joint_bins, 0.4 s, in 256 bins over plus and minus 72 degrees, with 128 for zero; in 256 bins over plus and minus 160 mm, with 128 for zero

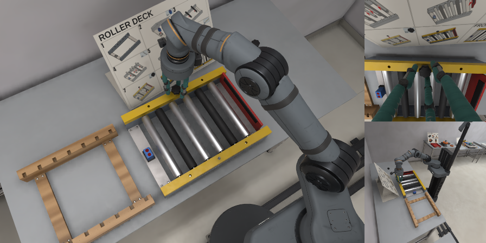R joints 25 -45 54 56 -24 83 131, 656 101 943, 0 0 -100, 72 -70 0, 43. Torso joints 767. Base. Camera 249 351 1783, 32 -23 -92, -49 -87 5

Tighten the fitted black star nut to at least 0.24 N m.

128 128 128 128 128 128 44 86 129 128 128 128
